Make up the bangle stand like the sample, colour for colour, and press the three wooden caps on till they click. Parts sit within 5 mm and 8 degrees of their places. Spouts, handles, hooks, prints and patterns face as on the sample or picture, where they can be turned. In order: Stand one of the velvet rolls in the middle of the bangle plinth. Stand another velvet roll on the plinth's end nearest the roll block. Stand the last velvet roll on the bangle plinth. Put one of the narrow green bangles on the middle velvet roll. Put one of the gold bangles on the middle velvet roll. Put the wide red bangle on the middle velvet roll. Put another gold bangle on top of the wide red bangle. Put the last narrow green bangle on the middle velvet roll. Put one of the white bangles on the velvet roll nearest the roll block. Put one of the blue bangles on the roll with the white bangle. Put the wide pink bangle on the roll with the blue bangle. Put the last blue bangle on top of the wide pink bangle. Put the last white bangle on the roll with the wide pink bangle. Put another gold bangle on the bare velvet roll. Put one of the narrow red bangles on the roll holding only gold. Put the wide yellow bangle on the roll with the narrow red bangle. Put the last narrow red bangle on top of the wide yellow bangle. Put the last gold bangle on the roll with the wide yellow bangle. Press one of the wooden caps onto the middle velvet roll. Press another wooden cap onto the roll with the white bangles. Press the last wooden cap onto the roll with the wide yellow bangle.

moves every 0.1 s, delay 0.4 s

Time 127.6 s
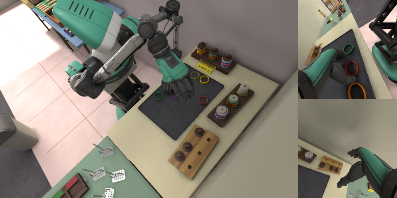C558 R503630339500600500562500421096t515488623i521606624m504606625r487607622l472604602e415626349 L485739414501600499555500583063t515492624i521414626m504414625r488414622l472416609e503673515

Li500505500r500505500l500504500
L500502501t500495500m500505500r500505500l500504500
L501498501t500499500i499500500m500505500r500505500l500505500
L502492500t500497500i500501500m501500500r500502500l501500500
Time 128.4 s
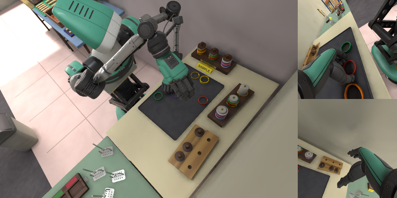C558 R503630339500600500562500421096t515488623i521606624m504606625r487607622l472604602e415627349 L485741414500600499555501583054t515490624i521421626m504422626r488426622l472426609e503674514

L551484486500484500500
L552486486500483500500
L551486485500483500500e508496488
L551487485500483499500
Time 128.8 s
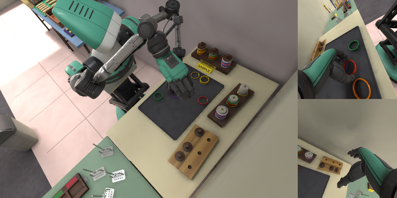C558 R502630339500600500562500421096t515488623i521606624m504606625r487607622l472604602e415626349 L495733411500600499543501590053t515488625i522420626m504420626r488426622l472424609e503672515

L552487486500484499500
L552487486500484499500
L551487486500483499500
L551487486500483499500
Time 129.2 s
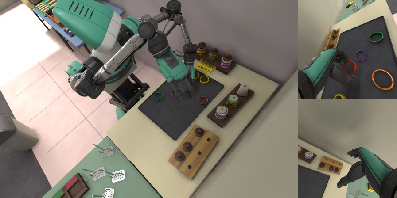C558 R503630339500600500562500421096t515488623i521606624m504606625r487607622l472604602e415626349 L517727405500600499520501598053t515488625i522420626m504420626r488427622l472424609e507671510

L551487486500484499500
L552487485500484499500
L552487485500484499500e509495472
L551488486500483499500t501495499i499504499
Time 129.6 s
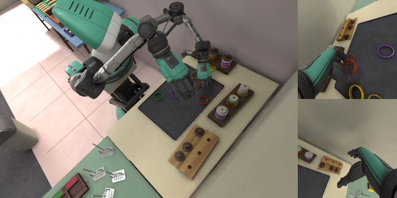C558 R503630339500600500562500421096t515488623i521606624m504606625r487607622l472604602e416626349 L539721400500600499496501600053t515488625i522420626m504420626r488427622l472424609e511671502

L552488486500483499500
L552488485500484499500
L551490485500484499500
L548493487500485499500
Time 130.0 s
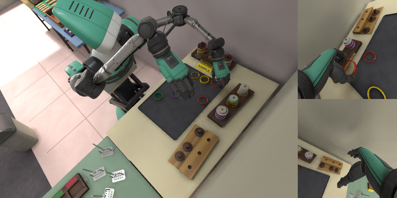C558 R503630339500600500562500421096t515488623i521606624m504606625r487607622l472604602e415626349 L561716394500600500473500596053t515488625i522420626m504420626r488427622l472424609e515670490

L540499489500488498500
L530505491500491498500
L517509495
L507509498500498499500
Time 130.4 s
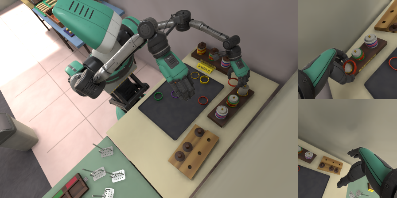C558 R503630339500600500562500421096t515488623i521606624m504606625r487607622l472604602e415626349 L583711389499600500451500587053t516489624i521421625m504421626r488427622l472424609e517669472

L502506500
L500503500500500499500
hold
L499500500
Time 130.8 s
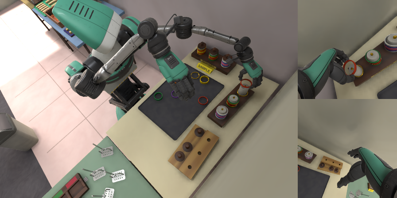C558 R503630339500600500562500421096t515488623i521606624m504606625r487607622l472604602e416626349 L594714386500600499442501581053t516489624i521421625m504421626r488427622l472424609e517669462

hold
hold
L499507500501500499500
L498515500502500497500
